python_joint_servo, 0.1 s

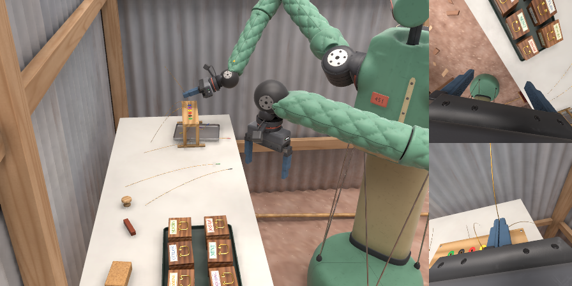R joints 46 130 -90 132 -16 -47 132, 347 -841 967, 66 -67 -35, -71 -70 0, 0. L joints 94 15 -80 88 -87 101 -107, 783 -114 1092, 0 0 -100, 0 -100 0, 110. Torso joints 617. Camera 1665 442 1740, -67 -56 -49, -65 76 0
right.servo_j([0.806, 2.269, -1.562, 2.309, -0.286, -0.814, 2.298])
right.gripper.move(0.000)
left.servo_j([1.637, 0.266, -1.398, 1.536, -1.516, 1.760, -1.861])
left.gripper.move(0.110)
torso.move(0.617)

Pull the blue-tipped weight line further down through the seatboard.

right.servo_j([0.801, 2.286, -1.534, 2.311, -0.258, -0.795, 2.285])
right.gripper.move(0.003)
